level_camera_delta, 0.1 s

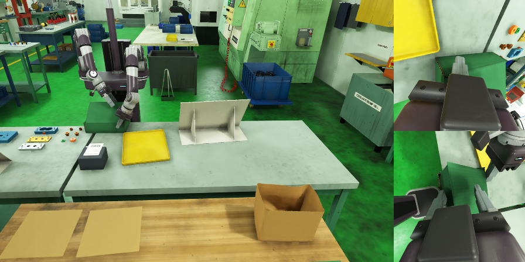R -540 687 1577, 56 81 -17, 5 -23 -97, 69. L -488 782 1445, -51 86 -2, -86 -51 -5, 0. Base. Camera 1695, 1 49 87, 100 -2 0

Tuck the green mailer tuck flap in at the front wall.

R499517497498500500499 L500500500500500500501 B500500500
